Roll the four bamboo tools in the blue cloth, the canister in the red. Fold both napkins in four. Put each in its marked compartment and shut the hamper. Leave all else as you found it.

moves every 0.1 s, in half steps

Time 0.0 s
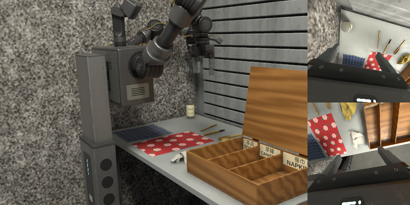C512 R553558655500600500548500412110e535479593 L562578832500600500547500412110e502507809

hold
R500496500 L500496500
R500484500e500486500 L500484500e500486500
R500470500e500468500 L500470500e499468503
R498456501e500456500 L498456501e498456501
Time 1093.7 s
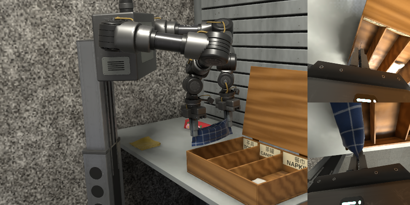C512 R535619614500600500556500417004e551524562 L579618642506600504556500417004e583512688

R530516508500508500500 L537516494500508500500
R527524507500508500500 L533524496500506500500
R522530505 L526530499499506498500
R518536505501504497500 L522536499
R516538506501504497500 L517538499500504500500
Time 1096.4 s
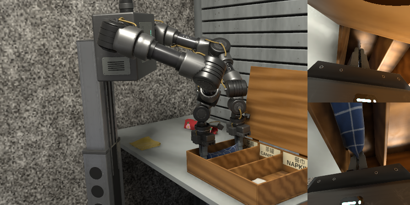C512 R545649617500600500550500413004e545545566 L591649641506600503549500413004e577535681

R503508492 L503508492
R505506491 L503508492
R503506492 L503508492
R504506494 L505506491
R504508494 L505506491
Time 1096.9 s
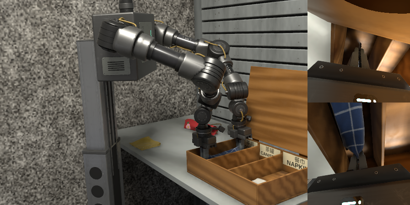C512 R546651615500600500550500413004e545546564 L592651639506600503549500413004e575538678

R504510494 L504508494
R504510494 L502510495
R502510495 L502510495
R502508495 L502510495
R502510495e500500500 L502510495
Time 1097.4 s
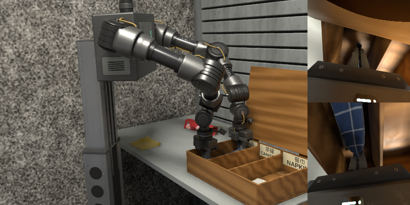C512 R547654613500600500550500413004e544548564 L593653638506600503549500413004e573540676

R504510494 L502508495
R502510495 L502510495
R501510497 L503510497
R502508499 L502508499
R500506500 L500506500
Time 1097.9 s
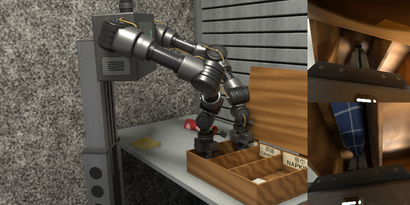C512 R548656612500600500550500413004e543549564 L593656637506600503549500413004e571543674

R500502500
hold
hold
hold
hold
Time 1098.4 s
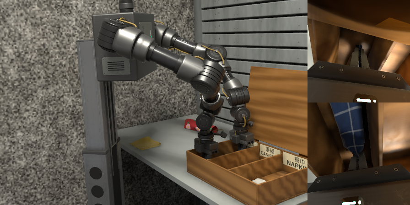C512 R548657612500600500550500413004e543549564 L593656637506600503549500413004e571543674

hold
hold
R500500500500500500524 L500500500500500500524
hold
hold
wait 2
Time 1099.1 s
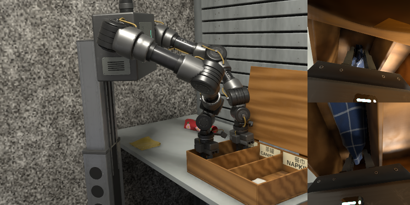C512 R548657612500600500550500413028e543549564 L593656637506600503549500413028e571543674

hold
hold
hold
hold
R498496501 L500496500
R498494501 L500492500
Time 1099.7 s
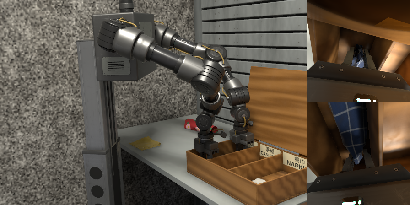C512 R548656612500600500550500413028e543549564 L593656637506600503549500413028e571543674

R497488499 L501488502
R495484498 L502484504
R493478499 L502480504
R490474498 L502474505
R490468498 L502468505
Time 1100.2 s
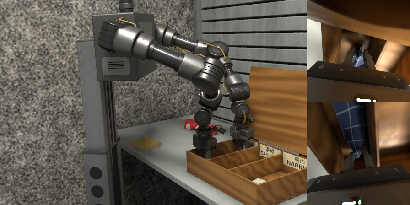C512 R546652612500600500550500413028e544546562 L594652637506600503549500413028e573539676

R491464500 L500462504
R494460501e512468497 L499458503
R496458502e513466499 L497458503
R499460503 L499462503
R499466503 L499466503
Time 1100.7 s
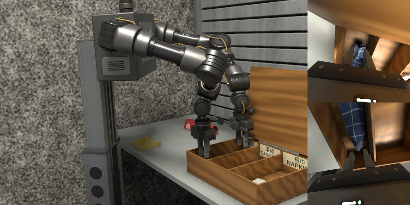C512 R545641612501600500550500413028e546539560 L594641638506600503549500413028e577530680

R498476501 L499474503
R498484501 L498482501
R499490503
hold
R500500500 L500500500
hold
